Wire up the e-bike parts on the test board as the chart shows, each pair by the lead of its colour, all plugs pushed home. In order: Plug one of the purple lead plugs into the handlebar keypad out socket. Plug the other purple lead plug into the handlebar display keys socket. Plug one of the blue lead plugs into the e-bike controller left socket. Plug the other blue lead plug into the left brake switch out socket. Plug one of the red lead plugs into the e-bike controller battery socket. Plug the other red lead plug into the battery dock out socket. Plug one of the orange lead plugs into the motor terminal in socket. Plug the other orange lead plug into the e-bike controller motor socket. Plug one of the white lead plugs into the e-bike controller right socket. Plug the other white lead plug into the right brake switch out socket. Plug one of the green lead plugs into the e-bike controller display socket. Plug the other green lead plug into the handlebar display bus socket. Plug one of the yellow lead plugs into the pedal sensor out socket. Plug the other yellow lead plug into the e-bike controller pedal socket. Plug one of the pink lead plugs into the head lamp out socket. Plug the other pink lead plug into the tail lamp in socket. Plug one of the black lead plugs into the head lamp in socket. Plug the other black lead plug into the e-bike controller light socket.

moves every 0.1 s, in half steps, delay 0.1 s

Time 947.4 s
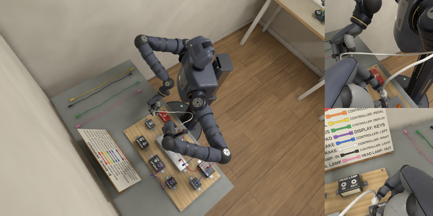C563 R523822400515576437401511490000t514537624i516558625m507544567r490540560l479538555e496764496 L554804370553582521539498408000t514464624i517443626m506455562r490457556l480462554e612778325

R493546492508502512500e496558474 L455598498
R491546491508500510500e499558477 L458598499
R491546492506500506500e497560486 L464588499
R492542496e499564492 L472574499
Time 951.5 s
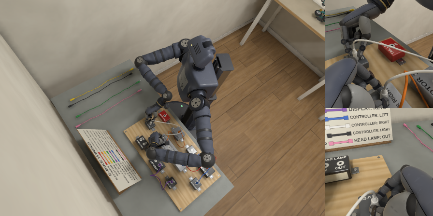C563 R520849398504582443400499491000t516537624i516558625m507544567r490540560l479538555e497809493 L539847369553582522539500408000t517465624i517444626m506455562r490457556l480462554e595790321

Ll499500500
hold
R501514496e506514498 L504512499
R501506497e506518500 L504504501t501478491
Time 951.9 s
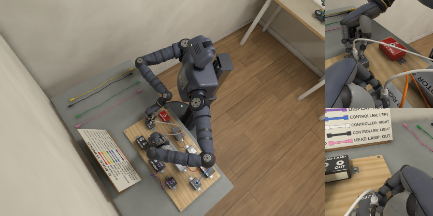C563 R520850398504582443400499491000t517538624i516558625m507544567r490540560l479538555e498812493 L539848369553582522539500408000t517465624i517444626m506455562r490457556l479462554e595791321

R501500497e506518500 L504498501
R501496497e508516497 L502494499
R501496497 L502494499
hold
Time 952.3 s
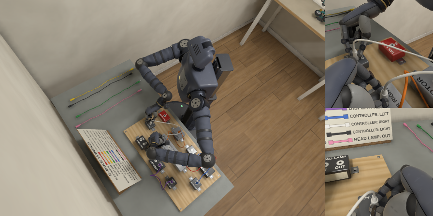C563 R520849398505583445400500491000t516537624i516559625m507544567r490540560l479538555e499816494 L539847369553582522539499408001t516465624i517444626m506455562r490457556l478462554e596790321

hold
Rt501514496i502485495 Lt502489496i502514494
Rt501500500i500499500 Lt501500500i500501500
Rt500499500i500501500 Lt500501500i500499500
Rt501497499i500502499 Lt500502500i500497500
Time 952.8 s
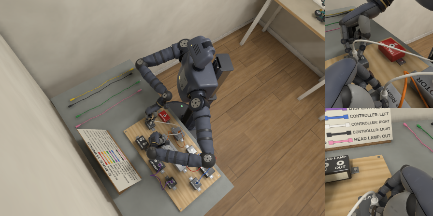C563 R520849398505583445400501491001t515536624i515560626m507544567r490540560l479538555e499816494 L540847369553582522539500408003t515467624i516443626m506455562r490457556l478462554e596790321

Rt501497499i500503499 Lt501503500i500497500
Rt500494500i499504500m500500502r500500502l500500501 Lt500505500i499493499m500500502r500501502l500500501
Ri499504500l500500503 Lt500504500m500503504r500503503l501500502
Ri500502500m500501503 Lt500501500i499496499m500500506r500502506l500499504
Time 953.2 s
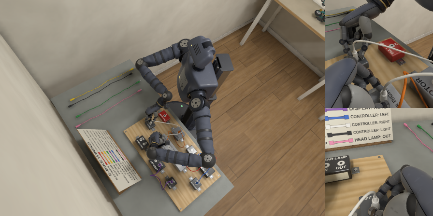C563 R520849397505583444400500491007t515532624i515564625m507544568r490540561l479538555e499816493 L540847368553582522539500408009t515470624i516438625m506455563r490458557l478462554e596790321

Rm500500502r500500502l500501503 Li499499500m500502506r500501504l501499503
Rm500500502r500500502l500501503 Lm500499507r500500503l501499503
Rm499500502r500500502l500500501 Lr500500502
Rm499500502r500500502l500500501 Lr500500502
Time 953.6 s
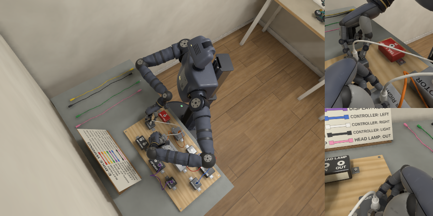C563 R520849397505583444400500491010t515529624i515565625m507544571r490540564l479539559e499816493 L540847368553582522539500408010t515471624i515435625m506457571r490459562l479461558e596790321

R499492504e501506504 L498486501m500500502r500500502l500500501
R500476506m500500502r500501502e501506504 L493464498r500500502
R499458511 L487436494499500503500r500500502
R499444515502502499500m500500501 L483412493497500505500r500500502
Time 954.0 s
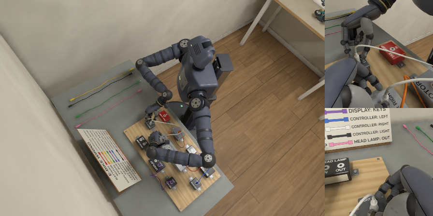C563 R520846398505583445400501491011t515529624i516565625m506544573r490540566l478539559e499817494 L539841368553582522539500408010t515471624i515435625m507457574r490460564l479461559e596789321

R499438515506502498500m500499501e487454492 L481398494496500508500
R500440513509504497500e482428485 L481394494494498508500
R499444511511506496500e484414482 L479394494495498510500
R499446511513506496500e487412485 L475396500493498511500
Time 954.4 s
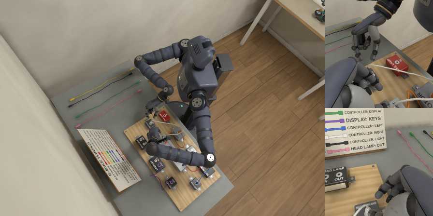C563 R520833402505585448400502494010t515529624i516565625m506543574r490540566l478539559e497807493 L534820367547586520540499408010t515471624i515435625m507457574r490460566l479461560e596788321

R496442514515508495500e492410488 L462402506492498513500
R493432517518510492500 L447410511491498518500
R493426523524512490500e503386495 L430426519488498521500
R490424533528512489500e511354507 L418444525486496522500
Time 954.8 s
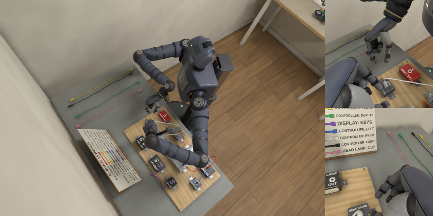C563 R519820405507591459400508501010t515529624i516565625m506543574r490540566l478539559e495790489 L525800368536592515542498409010t515471624i515435625m507457574r490460566l479461560e586790321

R484426541528514491500e517360520 L411460530487496523500
R483434550528514489500e522388527 L406476534485496526500
R480444555530514488500e525404530 L403494537484496527500
R477456558530514488500e526416534 L401508537485496526500
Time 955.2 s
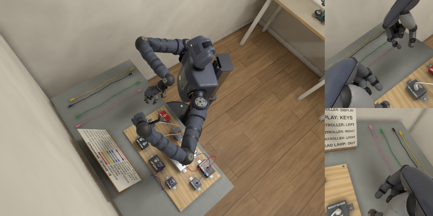C563 R517807413510596475402513512010t515529624i516565625m506543574r490540566l478539559e498762493 L507792373521597507545497411010t515471624i515435625m507457574r490460566l479461560e565790325

R476464561528514489500e528424535 L400516535485496526500
R475472563528514491500e529432537 L402518535485496526500
R473480566528514491500e530440534 L402514535486498528500
R474486568528514489500e530446532 L402508535486498528500
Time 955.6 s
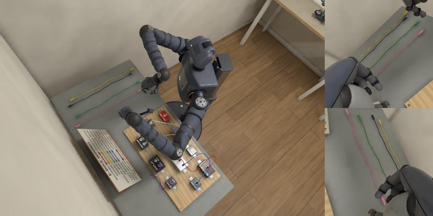C563 R511798429517598496405517527010t515529624i516565625m506543574r490540566l478539559e504745501 L483795381501600496548495412010t515471624i515435625m507457574r490460566l479461560e550790331

R473488570526514489500e530450532 L400504535485496526500
R471492571526512489500e530456532 L400502535485496526500
R471496571523512488500e523468530 L400500535484496527500
R472498573520514489500e519474532 L399500534484496527500
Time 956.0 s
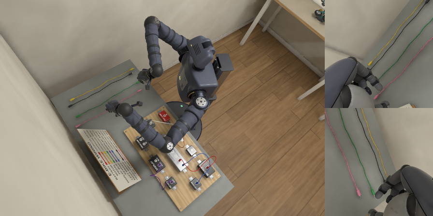C563 R506796443525596511410519538010t515529624i516565625m506543574r490540566l478539559e510734508 L464795388485598487551496414010t515471624i515435625m507457574r490460566l479461560e538789340

R473506572518514490500e513482534 L399502534486496528500
R473516572517514488500e501500534 L399506534486496528500
R473528566515512487500 L399506532485498526500
R472542560511512488500e482522529 L398508530485498526500
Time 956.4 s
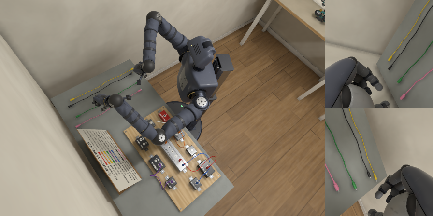C563 R501798460536591521417521551010t515529624i516565625m506543574r490540566l478539559e513731515 L439794396466591475555497416010t515471624i515435625m507457574r490460566l479461560e527787350

R473554553509512489500e490512520 L401518531484496527500
R477560546504510488500e489514516 L405530530484496528500
R482566540504510486500e478528516 L413548529486498528500
R482570535506510485500e470540512 L424572525485498526500
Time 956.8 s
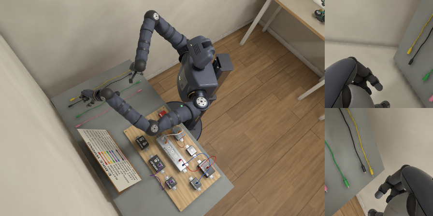C563 R496809471546586522424526559010t515529624i516565625m506543574r490540566l478539559e510735520 L418798402452580465557499418010t515471624i515435625m507457574r490460566l479461560e518786363

R481572532508510485500e470542504 L436590523484496527500
R484574528508508487500 L448600520484496527500
R489572525513508489500 L457602516487498523500
R494568519522506491500e468556468 L466598511490500520500
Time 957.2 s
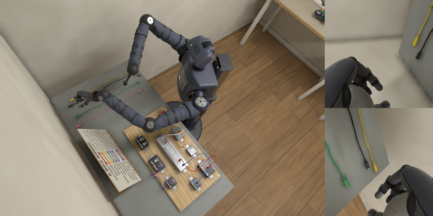C563 R492825478557579523431531566010t515529624i516565625m506543574r490540566l478539559e503744522 L404815407440566455560500420010t515471624i515435625m507457574r490460566l479461560e515795371

R496560512531504492500 L473588509491500516500
R496552508535504497500 L480576504493498511500
R498546507538502500500 L484566501
R503546508538502500500 L485562501499500504500
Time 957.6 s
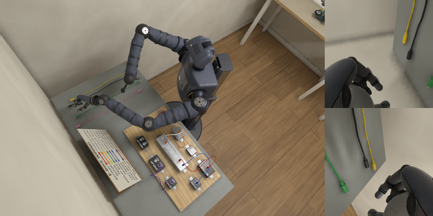C563 R491837482562569538435518574010t515529624i516565625m506543574r490540566l478539559e497755512 L398832409434558451561502420010t515471624i515435625m507457574r490460566l479461560e514805376

R504548507534500501500 L485562501
R504548507530500501500 L487564498
R504542505522500501500e492552469 L489554497498500501500
R504532505511500501500e491546491 L492542496
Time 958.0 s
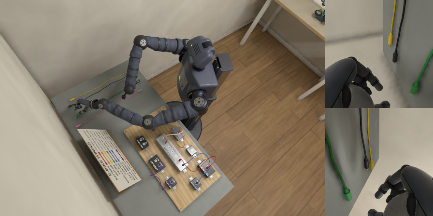C563 R492846484562559552436501576010t515529624i516565625m506543574r490540566l478539559e495765499 L395843409433557451560503420010t515471624i515435625m507457574r490460566l479461560e514811381

R504520505504500501500e494526502 L495526497
Re497512503
hold
hold
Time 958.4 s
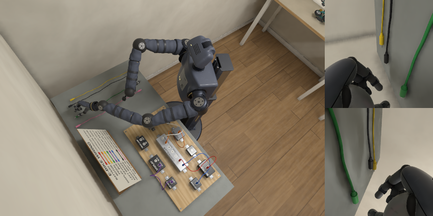C563 R493850484562556555436496576010t515529624i516565625m506543574r490540566l478539559e494772498 L394850408433556451560502420010t515471624i515435625m507457574r490460566l479461560e514813385

hold
R500514500 L500514500500502500500
R498530501 L499530498500504500500
R498540501502502499500e496536499 L499540498
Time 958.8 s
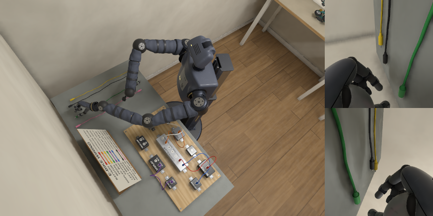C563 R493851484562556555436497577010t515529624i516565625m506543574r490540566l478539559e494773498 L394851408433556451560502420010t515471624i515435625m507457574r490460566l479461560e514813385

R498540501e495542497 L497540499500502500500
R501532502 L500534500
R503522501 L500522500
R502510499 L502510499
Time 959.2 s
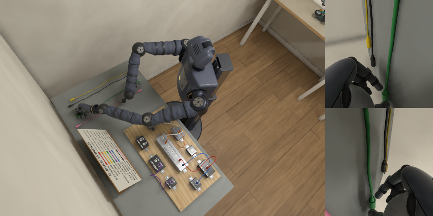C563 R492860485563556555436496577010t515529624i516565625m506543574r490540566l478539559e493780497 L394860408432556453559502419010t515471624i515435625m507457574r490460566l479461560e514816388

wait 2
Lt500501501
hold
Lt501501501e497488497
Rt501500501 Le494478494
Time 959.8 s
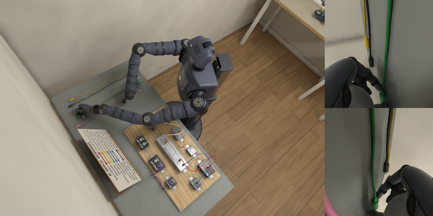C563 R492860484563556555436496577010t514529624i516565625m506543574r490540566l478539559e493781497 L394860408432556453559502419010t514471624i515435625m507457574r490460566l479461560e514816388

Le492476494
Rt501500500 Le494478496
Le493480498
R500502500 Le495480497
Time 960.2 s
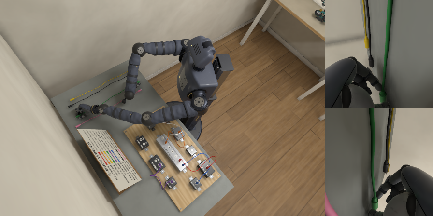C563 R492860484563556555436496577010t514529625i516565625m506543574r490540566l478539559e493781497 L394860408432556452559502419010t514471625i515435625m507457574r490460566l479461560e513812387

hold
Lt502500499
hold
Rt502499500
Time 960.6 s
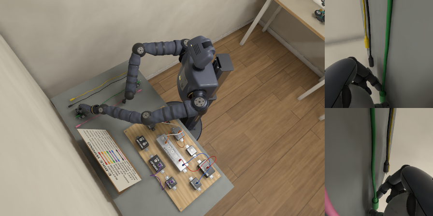C563 R492860484563556555436496577010t514529624i516565625m506543574r490540566l478539559e493781497 L394860408432556452559502419010t514471625i515435625m507457574r490460566l479461560e512809387

hold
hold
Rt501504500i500496500 L498502501t501497500i501505500
R500502500
Ri500496500 L500502500
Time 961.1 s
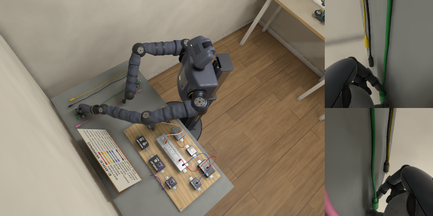C563 R492860484563556555436496577010t514529624i516565625m506543574r490540566l478539559e493781497 L394860408432556453559502419010t515471624i515436625m507457574r490460566l479461560e512809387

Rt501504500i500495500 Lt500497500i500505500
Rt501504500i500495500 Lt500497500i500505500
R500502500i500494500 Li500505500
Rt501504500 L499504498t501497501i501507500
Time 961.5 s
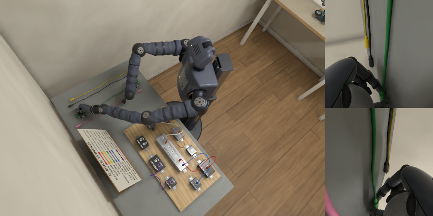C563 R492861484563556555436496577003t514534624i515560626m506543574r490540566l478539559e493781497 L394860408432556453559502419004t515467624i516441626m507457574r490460566l479461560e512809388

Rt502509497i502489496m500500499r500500499 Lt501497499i501506498
R500504500t503519493i504479491m500500497r500500497l501501498 Lt502486495i503516493m500500498r500500498l500499498
Rt504527488i506472486 Lt503476490i505525487m500500497r500500497l501500497
R500504500m500500497r500500497l501501497 Lt503473488i505527486m500500497
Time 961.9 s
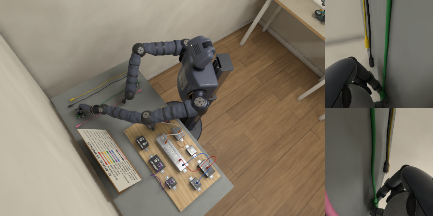C563 R492860485563556555436496577000t514536624i516558626m506543573r490541565l479539558e493781497 L394860408432556453558503419001t515466624i516444626m507457573r490460565l478461559e512809388

Rt504526489i506472486m500500497r500500497 Lm500500497r500500497l501499497
Rm500500497r500500497l500500498 Li505527487m500500497r500500497l501499497
Rm500500497r500500497l500500498 Lt504475490m500500497
Rm500500497l501498499 L500506500m500500497r500500497l500500498
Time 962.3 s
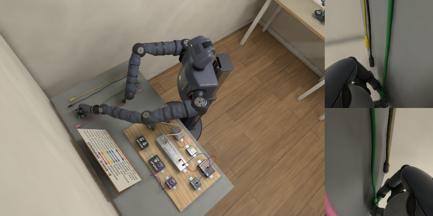C563 R492861485562556555436496577000t514536624i516558626m506544570r490540562l479540556e493781497 L394860408432556453558503419000t514465623i517444625m507456570r490460561l479460555e512809388

Ri505476489
Lm500500497r500499497l500500498
hold
Lt504474489m500500497l500499498
hold
Lm500499498r499499499
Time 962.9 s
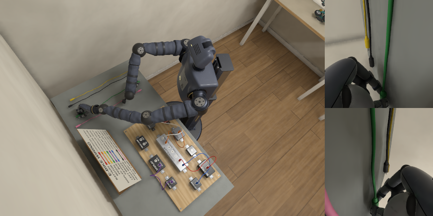C563 R492861485562556555436496577000t514537624i516558626m506544567r490540560l480538555e493781497 L394860408432556453559503419000t515465624i516444626m507456565r490459557l479460552e512809388

hold
hold
hold
Lr500499499l501502502
hold
hold
Ll501501502
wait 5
R497482497496500499500 L504480501
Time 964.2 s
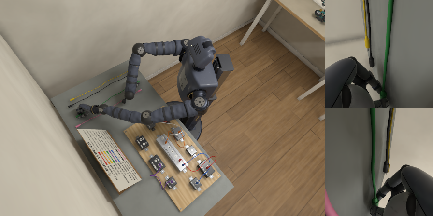C563 R492861485562556555436496577000t514537624i516558626m506544567r490540560l480538555e493781497 L394860408432556453559503419000t515465624i516444626m507455563r490457556l479462554e512809388

R495456491494498500500 L511454501503498497500e503466459
R492428482488492502500 L522420497509496495500
R491412473482488504500 L538404494516494491500
R490408463476484504500 L548398486521490487500
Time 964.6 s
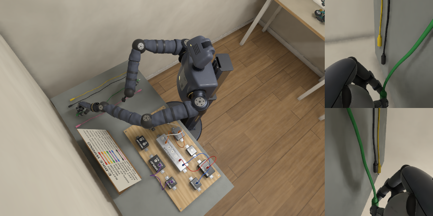C563 R491852483561559554434499575000t514536624i516558626m506544567r490540560l480538555e493774499 L396852408434559453560504420000t515465624i517444626m507455563r490457556l479462554e513803380

R489412455472482503500e517426520 L554404478524488484500
R489416449468480504500e520430515 L562412471526488483500
R489420442468480504500 L568418465528488482500
R491426435468480504500 L573426461528488482500
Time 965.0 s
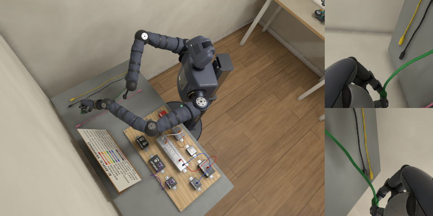C563 R488832471551573546423513563000t514536624i516558626m506544567r490540560l480538555e497759503 L410830403446574461567511427000t515465624i517444626m507455563r490457556l479462554e518792364

R492432431468480504500e508480504 L575432458526488483500e549462433
R491436429468480506500e516468497 L577438453526488483500e554466435
R490442427468480506500e518466492 L578442451526488483500e559472438
R491444423468480504500e515474489 L582446449528488482500
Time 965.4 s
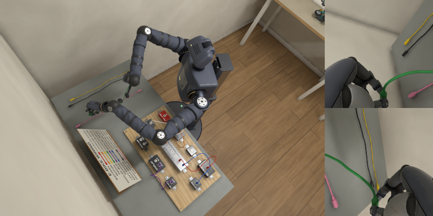C563 R486819458542583537415522549000t514536624i516558626m506544567r490540560l480538555e500751505 L424818395456585470574515435000t515465624i517444626m507455563r490457556l479462554e529784349

R492448420468480504500 L583448447528488482500
R492452418468480504500 L583454445526486483500
R491454417468480504500 L583456445526486483500
R493458416468480506500 L585460444527488480500
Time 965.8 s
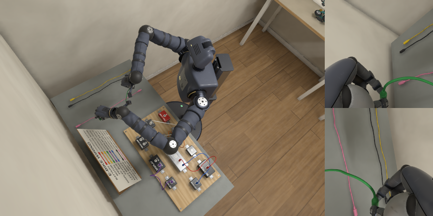C563 R483807438534592520408528527000t514536624i516558626m506544567r490540560l480538555e502747502 L445806383470594486583518447000t515465624i517444626m507455563r490457556l479462554e543781336

R493460416468480506500e506496481 L587462444528488482500
R494464413468480504500e499510479 L588464441526488483500
R492466414468480504500e492524477 L588466441526488483500
R492470414468480504500 L585470440528488482500
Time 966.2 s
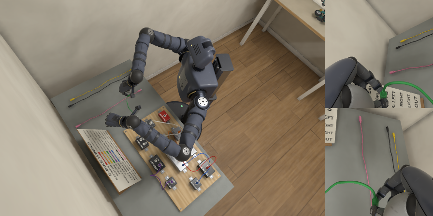C563 R482799419529596503404529506000t514536624i516558626m506544567r490540560l480538555e503747497 L464798371483598502589517458000t515465624i517444626m507455563r490457556l479462554e559781328

R492470412466480505500 L585472440528488482500
R494472411466480505500 L589474439526488483500
R494476411466480505500e505508471 L589474439526488483500
R493478410466480507500e508506466 L589476437528488482500
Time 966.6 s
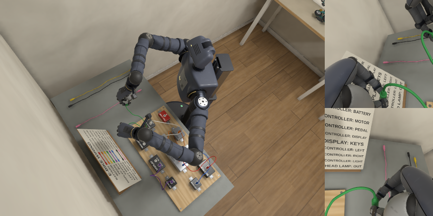C563 R480792399526595485404524485000t514536624i516558626m506544567r490540560l480538555e503752491 L483793359493598520594513469000t515465624i517444626m507455563r490457556l479462554e576782323

R494478411468482506500 L587478437526488483500
R494484420472484503500 L578484444524490484500
R494490432475486502500 L564488453521492487500
R496494451480490503500 L546490466514494491500
